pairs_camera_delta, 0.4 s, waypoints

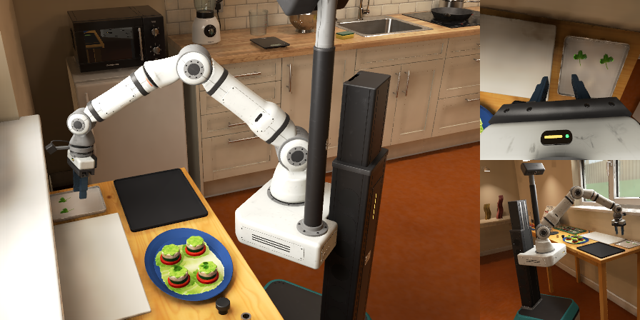R -492 96 1551, -13 93 33, -57 -35 74, 46. Base. Camera 870, -1 -89 -45

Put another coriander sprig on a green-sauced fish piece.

position x=-84 y=-22 z=+79 rotation rx=-1.7 ry=-5.8 rz=+1.4 | base forward=+0 left=+0 turn_left=+0.0
